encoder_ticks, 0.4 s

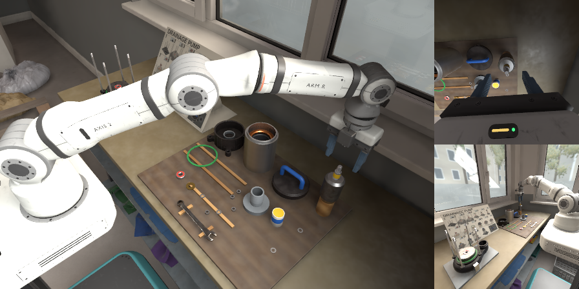R joints 37 63 36 0 81 -38, 654 -451 239, 0 0 -100, 1 -100 0, 68. Torso joints 563. Base. Camera 45 -650 809, 49 55 -68, 74 -67 -1
2472,2763,2458,2049,2971,1620,68,563,0,0,2048

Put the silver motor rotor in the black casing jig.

2471,2764,2481,2047,2944,1621,68,563,0,0,2048
